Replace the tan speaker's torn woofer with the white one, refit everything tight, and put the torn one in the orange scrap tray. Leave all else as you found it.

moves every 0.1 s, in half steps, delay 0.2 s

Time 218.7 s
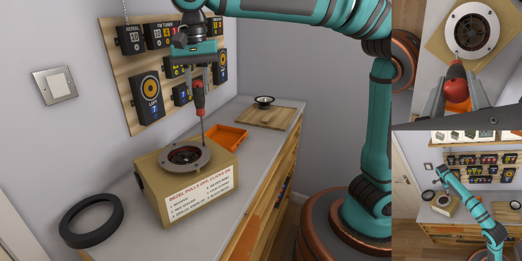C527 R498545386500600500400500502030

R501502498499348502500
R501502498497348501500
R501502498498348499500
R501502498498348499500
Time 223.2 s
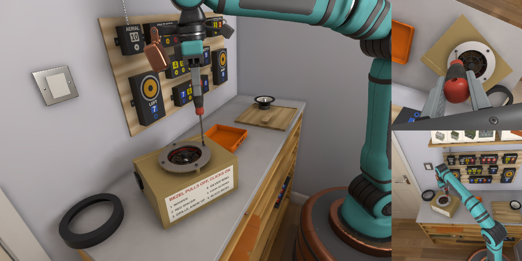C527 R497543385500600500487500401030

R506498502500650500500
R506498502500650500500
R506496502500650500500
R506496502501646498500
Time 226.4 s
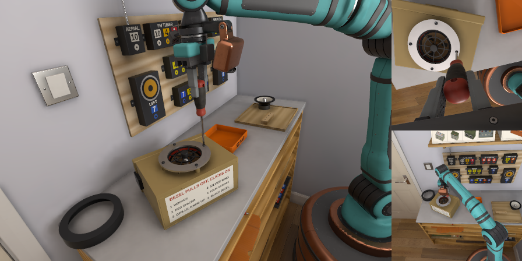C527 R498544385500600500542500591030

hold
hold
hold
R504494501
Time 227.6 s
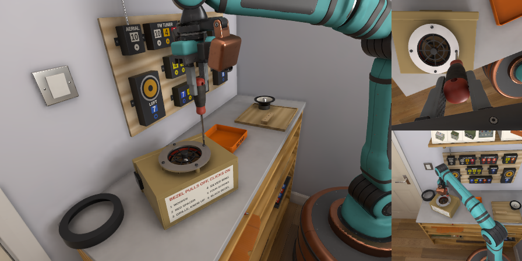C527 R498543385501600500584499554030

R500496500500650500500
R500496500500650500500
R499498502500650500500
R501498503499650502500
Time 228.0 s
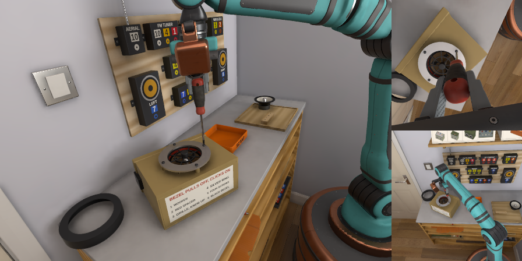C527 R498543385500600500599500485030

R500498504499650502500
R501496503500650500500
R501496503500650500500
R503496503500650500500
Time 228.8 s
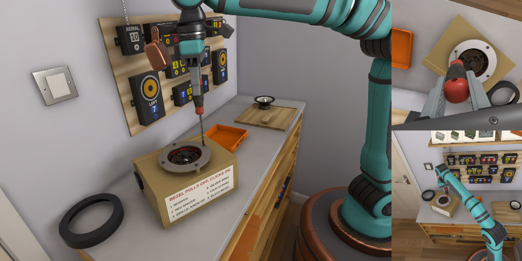C527 R497543386500600500467500406030

R506498502500650500500
R506496502500650500500
R506496502500650500500
R506496502500646500500
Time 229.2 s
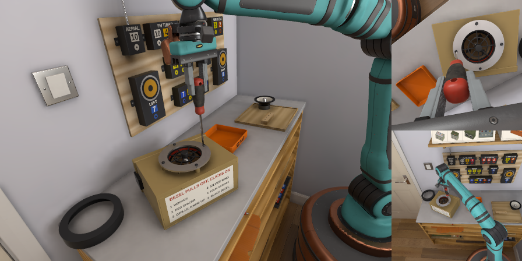C527 R497543386500600500408500460030

R506502502501610498500
R504510501501560498500
R502510501500486500500
R502506501500424500500
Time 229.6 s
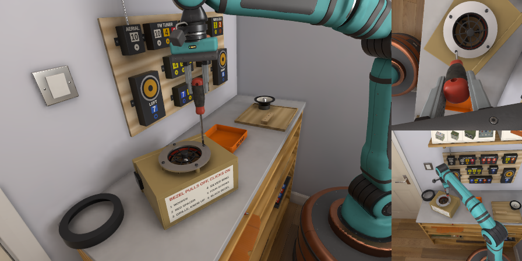C527 R498544386500600500402500521030

R500502500500382500500
R500502500500362500500
R500502500500354500500
R500502500499350502500
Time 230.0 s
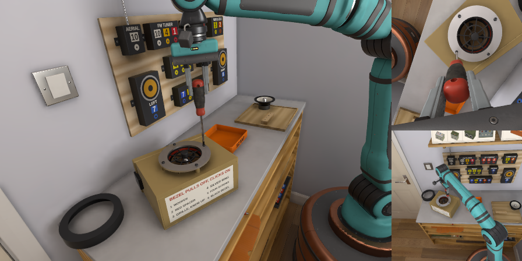C527 R498544386500600500401500484030

R501502498498350499500
R501502498498350499500
R501502498498350499500
R503502497498350499500
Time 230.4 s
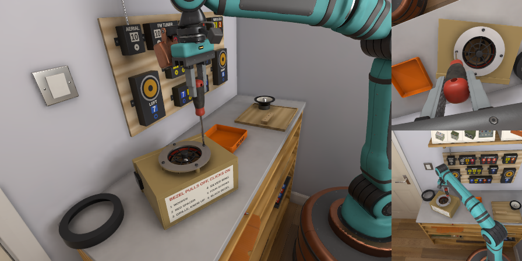C527 R497544386500600500443501418030

R503502497498350499500
R503502497498350499500
R505502498498350499500
R504502500498348499500
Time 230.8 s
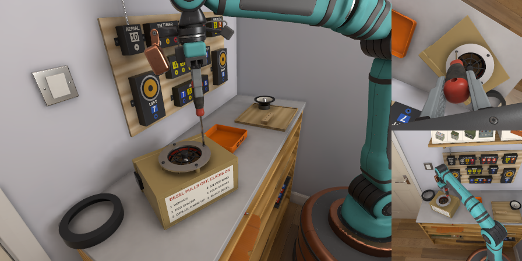C527 R497544385500600501520501402030

R506502500498348499500
R506502500498350499500
R506502500498350499500
R506502500500350500500
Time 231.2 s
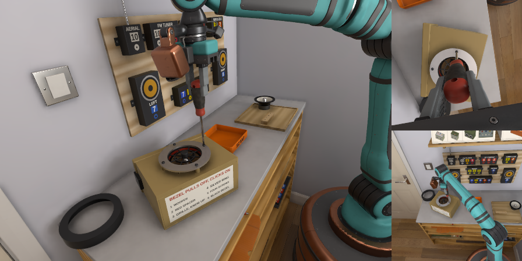C527 R497544385500600500586500448030

R504502500501350498500
R504502501501350498500
R504502501501350498500
R505502504499354497500
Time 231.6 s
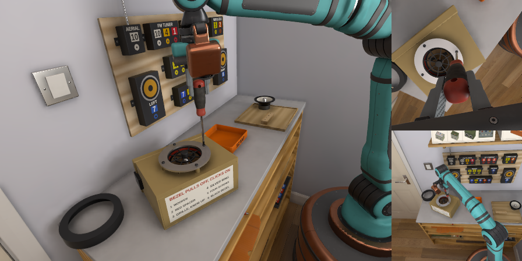C527 R498544385500600501593500536030

R505502504500390500500
R504502501500434500500
R504502501
hold
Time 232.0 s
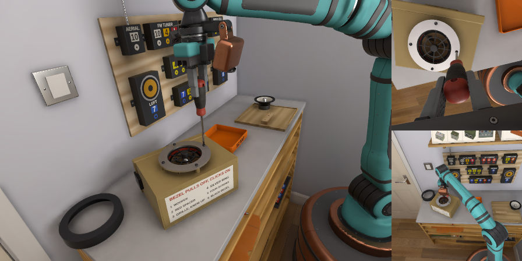C527 R498544385500600500556500583030

hold
hold
R502496501500494500500
R502490501500492500500
R502484501500492500500
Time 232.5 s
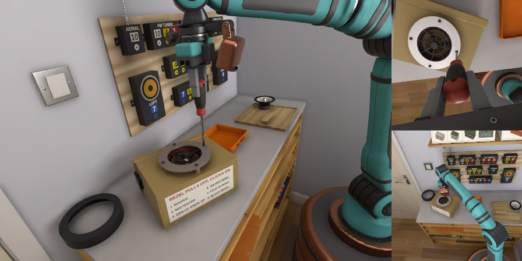C527 R498544385500600500549500587030

R504478501500502500500
R504478501500542500500
R501480498500586500500
R491484494500620500500
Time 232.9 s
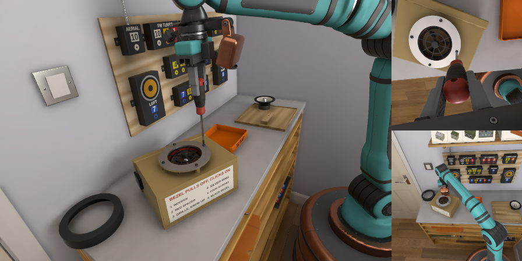C527 R498543385500600500547500588030

R481488488500636500500
R469492481500642500500
R456494474499644502500
R446496468499644502500
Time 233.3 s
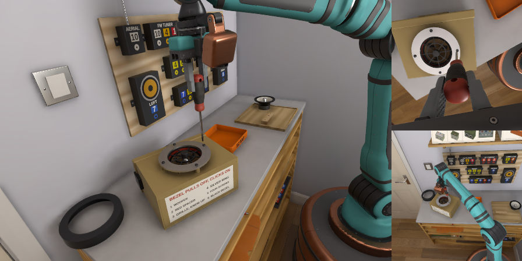C527 R497540384501600500586499551030

R437496463499644502500
R432498460500644500500
R428500459500646500500
R430502460500646500500
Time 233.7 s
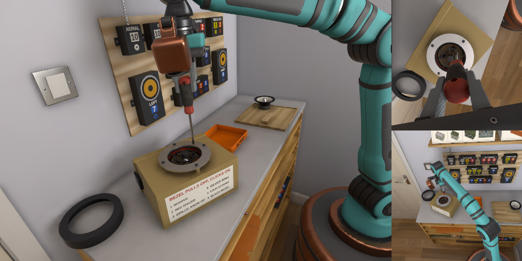C527 R487540379500600500594500466030

R433504463502646501500
R440504466502644501500
R449506471502644501500
R459506478499646502500
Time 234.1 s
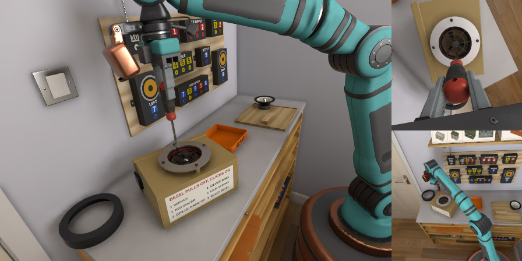C527 R477541373501600500549499413030

R473506487499648502500
R485506494499650502500
R494506498500650500500
R502508501500634500500
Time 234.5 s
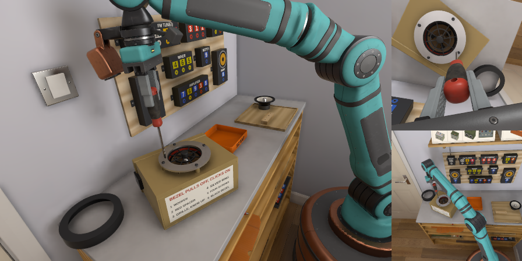C527 R469542369500600500472500404030

R504512501500592500500
R504512501502532501500
R502508501502460501500
R501504498500404500500
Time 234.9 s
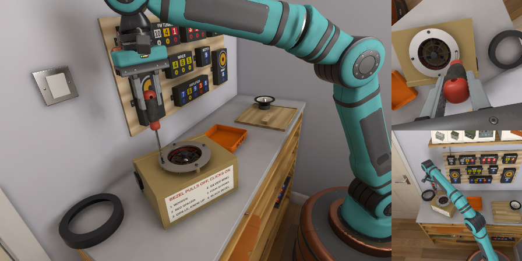C527 R468544369500600499415500448030

R501502498500370500500
R501502498500356500500
R501502498500352500500
R503502499500350500500
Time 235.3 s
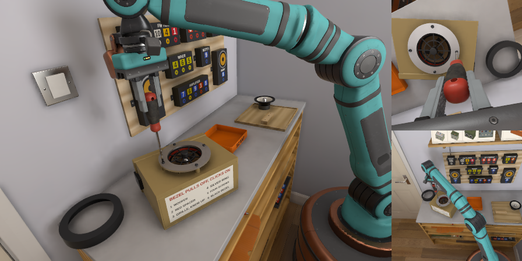C527 R468545368500600500438500422030

R503502499500350500500
R503502497500348500500
R505502498500348500500
R505502498501348498500
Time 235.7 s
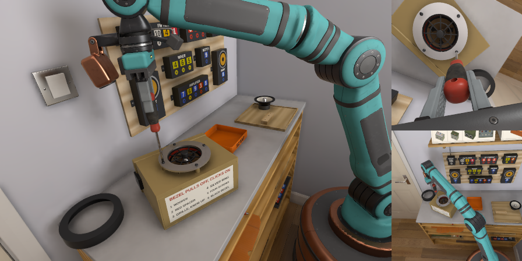C527 R468545368500600500514500401030

R504502500501348498500
R506502500501348498500
R506502502501348498500
R506502502501348498500
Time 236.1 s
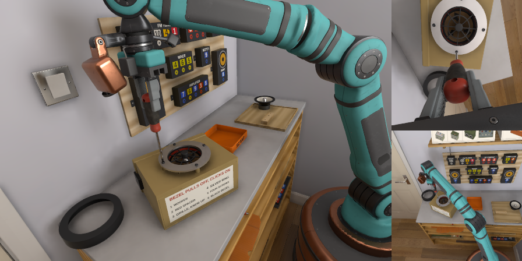C527 R468545367500600500587501452030

R506502502501348498500
R506502502501350498500
R506502502501350498500
R505502504501348498500
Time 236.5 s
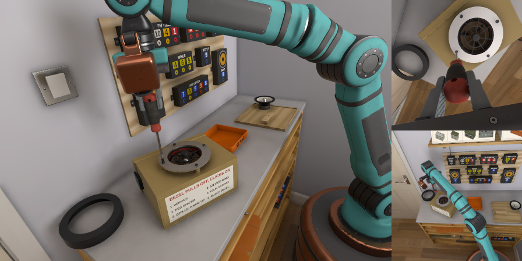C527 R469545368499600500598501522030

R503502503501368498500
R503502503501412498500
hold
hold
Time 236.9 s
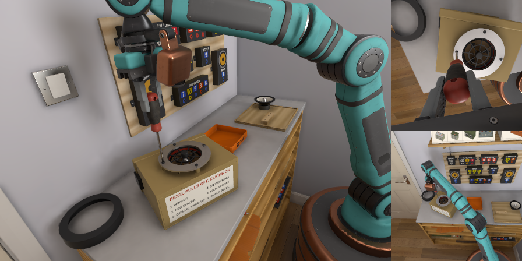C527 R469545368500600499546501589030

hold
hold
hold
R504494501
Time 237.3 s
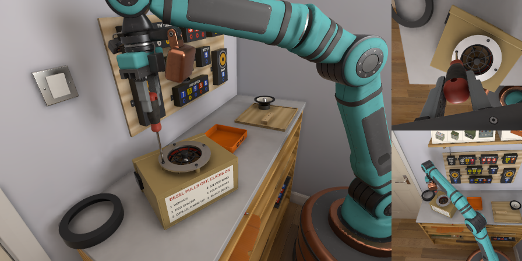C527 R469545368500600500535501594030

R503488499502506501500
R503486499502544501500
R503486499502588501500
R503492499500624500500
R503496499498642499500
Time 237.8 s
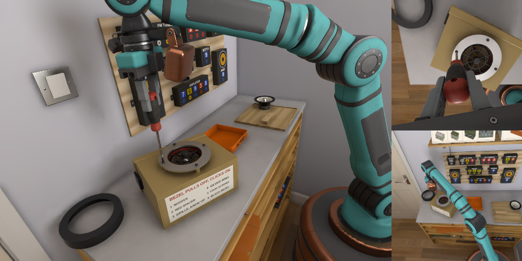C527 R469544368500600500541500591030

R502496501498648499500
R502496501499650502500
R499496502499650502500
R500496500500650500500
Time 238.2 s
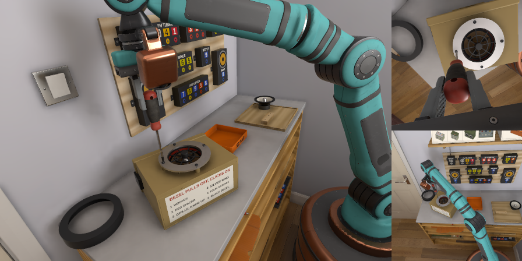C527 R469543368500600500591499542030

R501496503500650500500
R501498503500650500500
R501496503502650501500
R501496503501650503500
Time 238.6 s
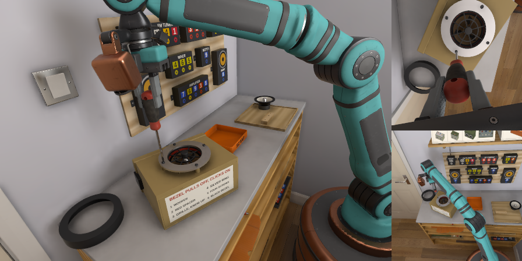C527 R468543368501600500588499453030

R501496503499650502500
R503498503499650502500
R505496504500650500500
R505498504500650500500
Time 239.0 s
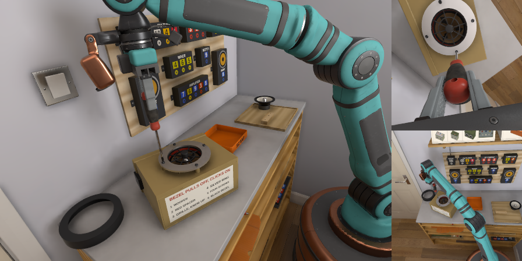C527 R468543368500600500535500406030

R505496504500650500500
R505496504500650500500
R505496504500650500500
R506498502501650498500
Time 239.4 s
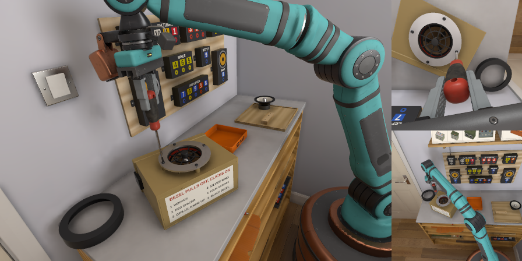C527 R468544368500600500455500411030

R506498502501650498500
R506498500500650500500
R506498500500646500500
R506502500500610500500
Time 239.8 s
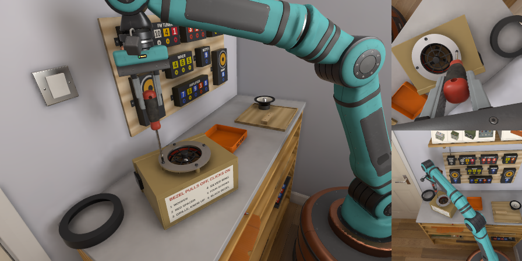C527 R469544369500600500401500483030

R504508500500560500500
R502508501500486500500
R502504501501424498500
R499502502501380498500
